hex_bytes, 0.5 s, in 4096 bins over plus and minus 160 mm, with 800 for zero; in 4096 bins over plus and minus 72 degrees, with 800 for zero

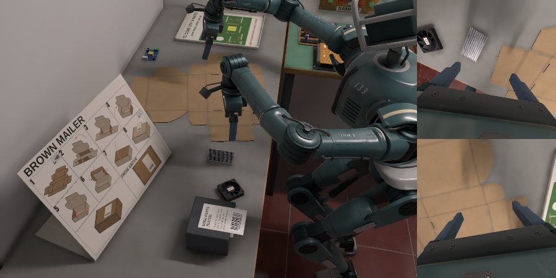R -6 815 1371, -22 97 8, -4 -9 99, 110. L 76 851 967, -1 100 -8, -7 7 99, 110. Base. Camera 946, 1 69 73, 100 -1 0

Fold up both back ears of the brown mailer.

80080080080080080000080080080080080080000093D5567DF
